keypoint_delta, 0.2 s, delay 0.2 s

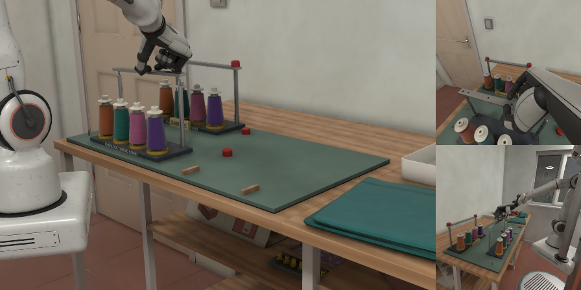R -184 249 1584, -37 82 43, 71 -5 70, 6, tips 25 46 155, 25 82 157, 9 64 88, -15 62 79, -31 59 72. Base. Camera 466, -1 28 96, 100 3 0

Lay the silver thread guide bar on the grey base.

R500505500505499504496500495t501517491i503484491m500501500r500500500l501500500 B500500500
